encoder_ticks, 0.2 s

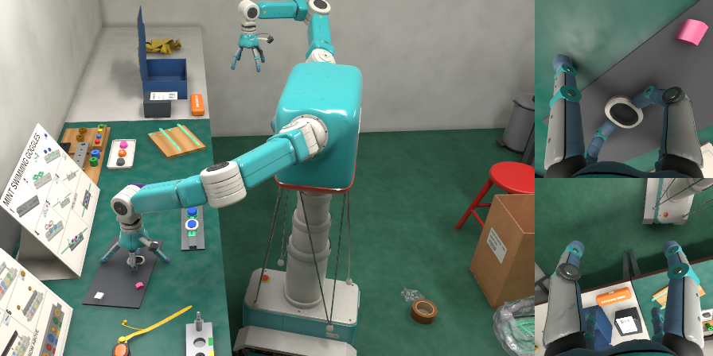R joints 116 104 -98 118 -66 94 170, 345 -420 255, -1 0 -100, 69 72 -1, 126, tips 0 -73 123, 72 0 123, 0 72 123, -72 0 123. L joints 66 83 -85 82 -81 66 118, 455 535 5, -1 1 -100, -28 96 2, 35, tips 0 24 110, 86 0 117, 0 -24 110, -94 0 110. Torso joints 390. Base. Camera -75 1558 1043, 13 -82 -55, -98 -19 4
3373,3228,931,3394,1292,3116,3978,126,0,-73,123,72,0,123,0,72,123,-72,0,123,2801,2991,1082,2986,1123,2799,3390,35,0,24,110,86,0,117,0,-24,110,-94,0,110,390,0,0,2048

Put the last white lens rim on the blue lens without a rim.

3373,3229,931,3394,1292,3116,3977,126,0,-73,123,72,0,123,0,72,123,-72,0,123,2808,2996,1085,2990,1125,2808,3390,21,0,22,109,88,0,116,0,-19,108,-96,0,109,390,0,0,2048
